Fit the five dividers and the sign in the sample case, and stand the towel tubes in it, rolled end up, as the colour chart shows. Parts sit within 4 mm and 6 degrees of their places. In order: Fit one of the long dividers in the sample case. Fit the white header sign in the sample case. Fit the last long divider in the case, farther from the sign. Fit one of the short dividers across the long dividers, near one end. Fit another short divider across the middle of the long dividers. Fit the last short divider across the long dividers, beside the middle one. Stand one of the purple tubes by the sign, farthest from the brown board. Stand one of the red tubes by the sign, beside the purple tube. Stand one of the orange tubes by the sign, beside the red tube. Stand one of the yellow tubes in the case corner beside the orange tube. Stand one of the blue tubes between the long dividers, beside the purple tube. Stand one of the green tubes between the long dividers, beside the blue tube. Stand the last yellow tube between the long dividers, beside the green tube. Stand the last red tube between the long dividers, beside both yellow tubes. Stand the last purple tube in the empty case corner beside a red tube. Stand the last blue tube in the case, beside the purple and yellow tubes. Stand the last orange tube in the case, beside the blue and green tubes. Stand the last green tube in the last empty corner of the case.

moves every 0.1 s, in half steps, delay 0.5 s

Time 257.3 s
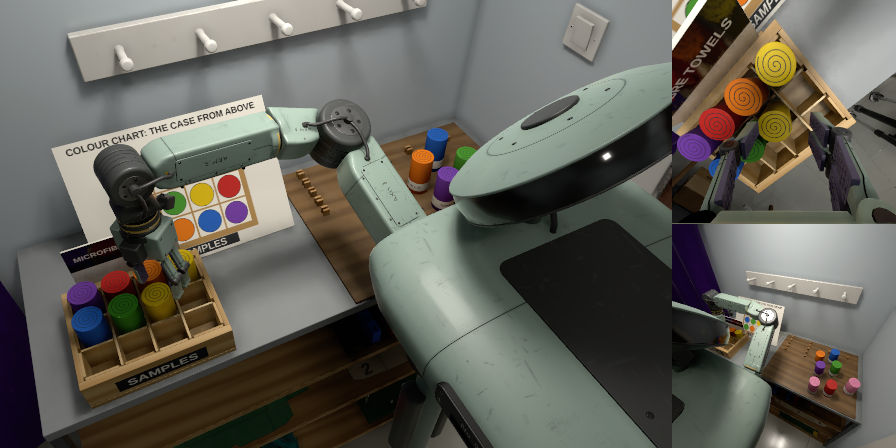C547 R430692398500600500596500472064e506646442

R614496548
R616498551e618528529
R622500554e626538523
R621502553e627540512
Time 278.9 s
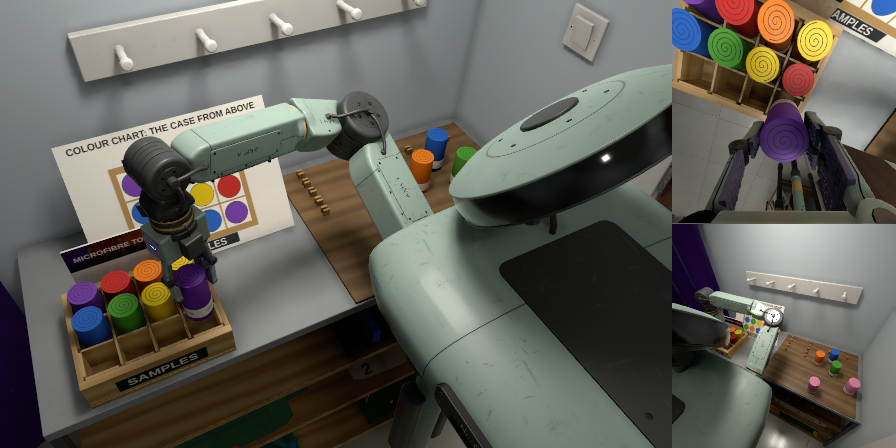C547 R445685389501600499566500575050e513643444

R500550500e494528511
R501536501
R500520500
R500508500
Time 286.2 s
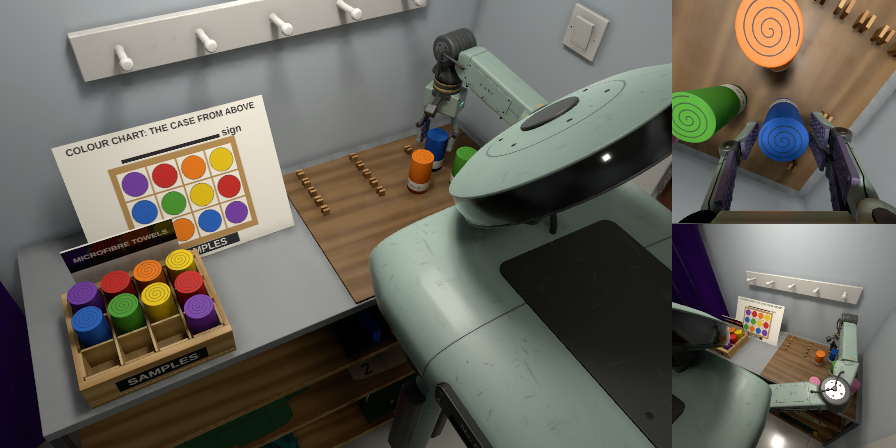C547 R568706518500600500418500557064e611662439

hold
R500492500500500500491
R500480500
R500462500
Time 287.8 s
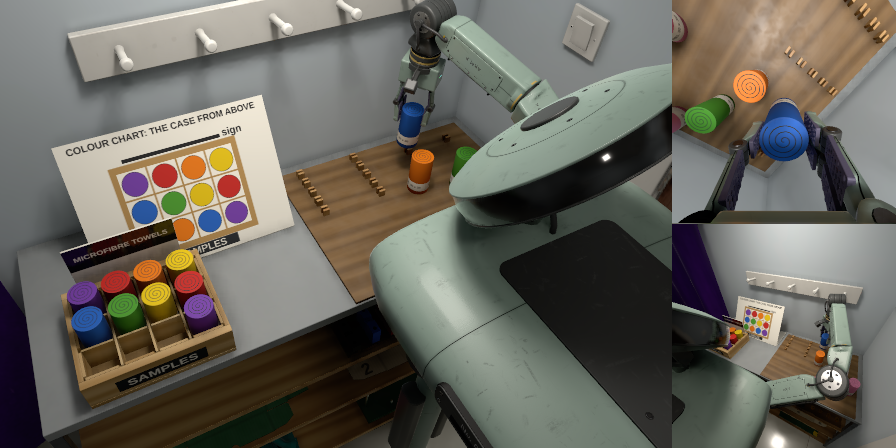C547 R547682509497600509409493540050e605651439

R407490403496462496500e457478515
R410492401497460497500
R409492396497458497500
R409494396497458497500
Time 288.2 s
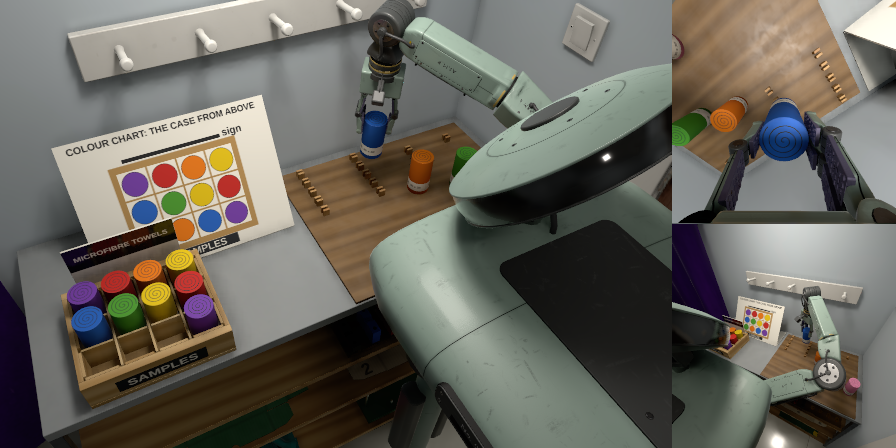C547 R525677491496599510401495514050e601647440

R412494399497460497500
R412494399496460498500e412506537
R412496399496460498500e402510535
R412498399496458498500
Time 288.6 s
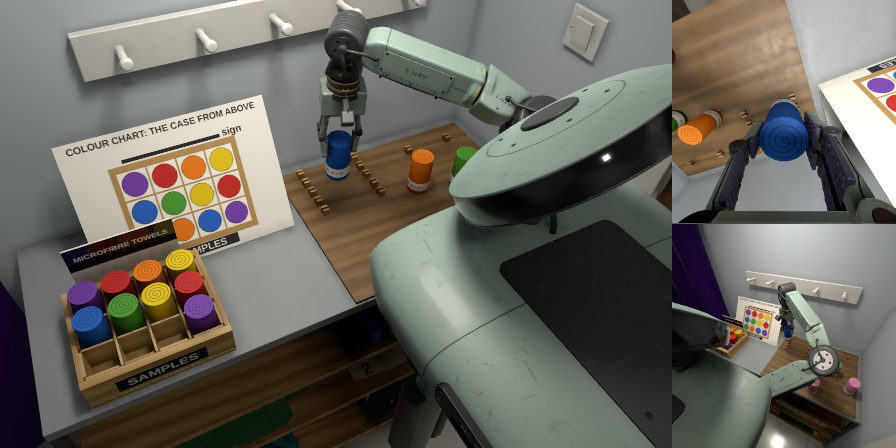C547 R504675469497600507401498485050e591643444

R413498398497458497500
R415498397497460497500e383502508
R415498397497462500500e374512504
R412500396497462500500
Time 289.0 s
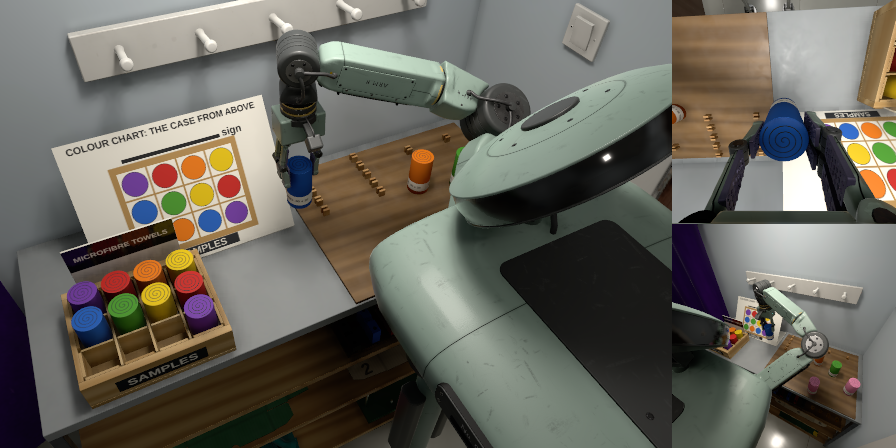C547 R485674447498600505410500456050e575641450

R413500398497464500500
R412502396499466501500
R416504401499468501500
R421506407499470501500
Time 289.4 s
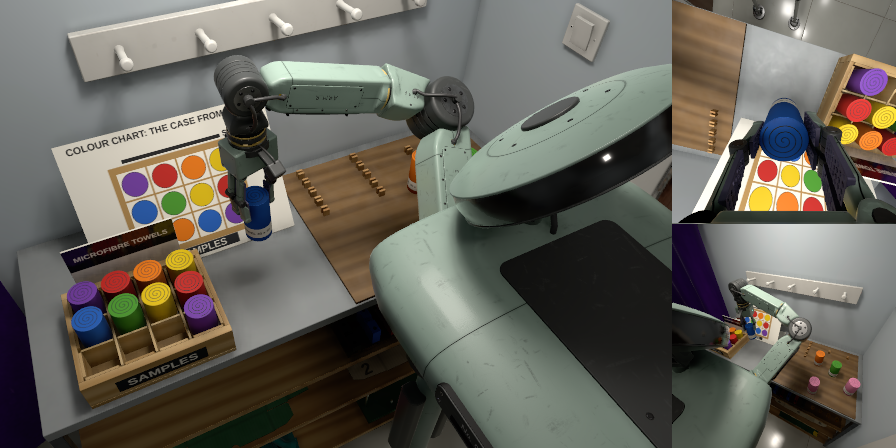C547 R466673424499600503429501430050e550640453

R428508414499472501500
R442512433499478501500
R461514457499482501500
R476514476500488503500
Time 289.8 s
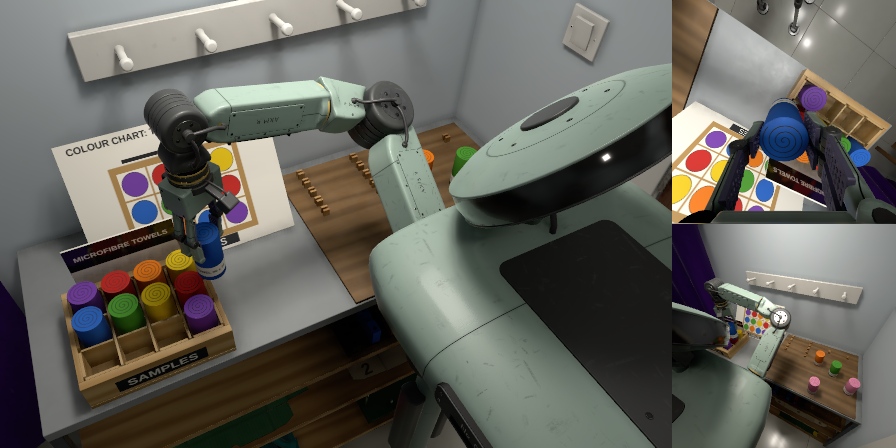C547 R447674402500600501449501414050e523640447

hold
R500500500499500501500
R501498501
hold
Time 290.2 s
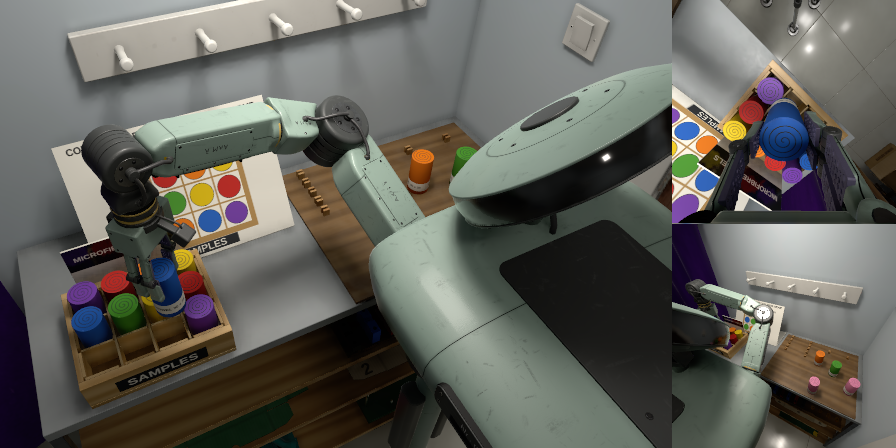C547 R433676385501600501467501405050e504641437

hold
hold
hold
R500514500500500497500
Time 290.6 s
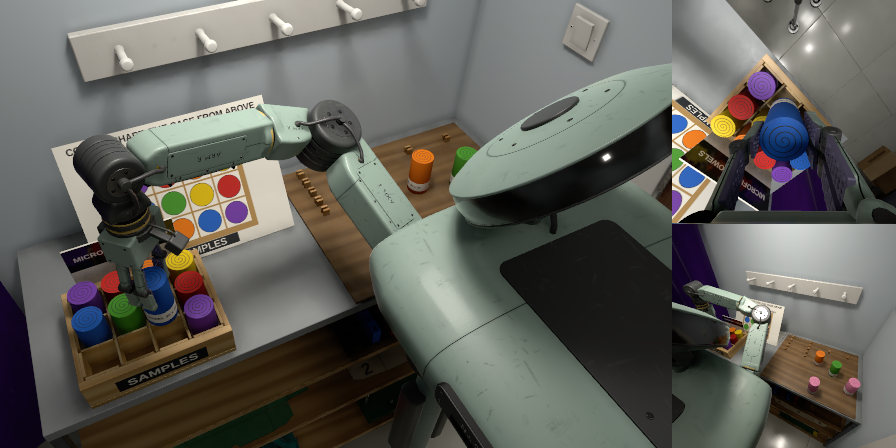C547 R431677383499600500471500404050e500642435

R497530500e497508503
R497550500497500497500e498516510
R500562500
R500556500499500499500
R500542500
R500542500
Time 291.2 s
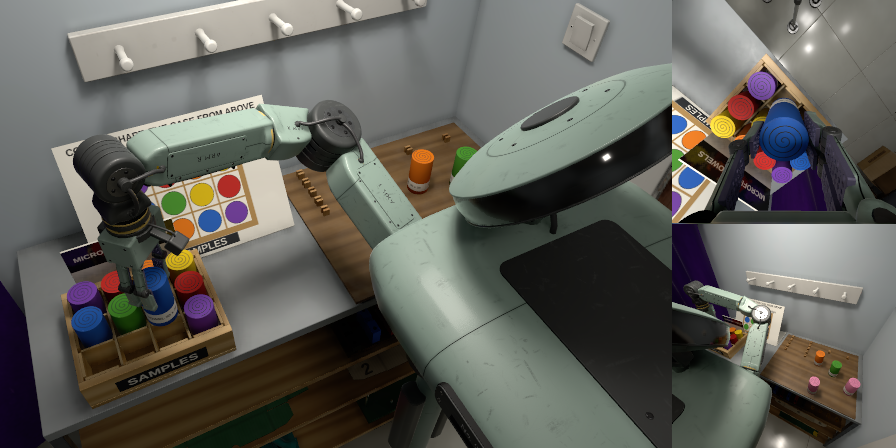C547 R431678383500600500471500404050e500642435

R500550500
R500554500
R500550500
R500536500
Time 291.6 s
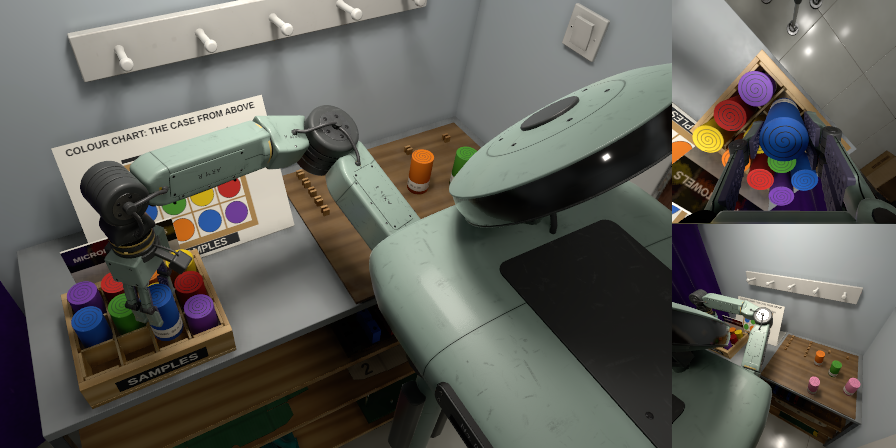C547 R431690383502600499471500404050e500647438

R500520500
R500508500
hold
hold
